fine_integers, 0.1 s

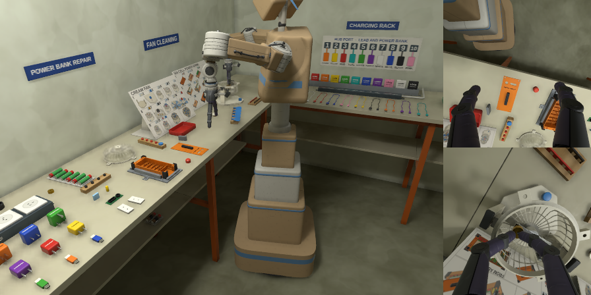R 389 -604 982, 0 0 -100, -29 96 0, 4, tips 0 -11 146, 0 10 147. L 315 277 1049, 1 0 -100, 0 100 0, 126, tips 0 75 146, 0 -74 147. Base. Camera -4 1596 1587, 19 -87 -46, -98 -19 -4
38903,-60377,98227,4612,-31066,-39,388,0,-1069,14607,0,978,14664,31468,27680,104882,21,31364,-34,12610,0,7456,14601,0,-7404,14656,0,0,0

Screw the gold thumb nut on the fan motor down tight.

38921,-60422,98451,9126,-30060,-3,731,0,-1046,14620,0,1277,14800,31502,27646,104892,19,31358,-27,12610,0,7456,14601,0,-7403,14656,0,-10,-2
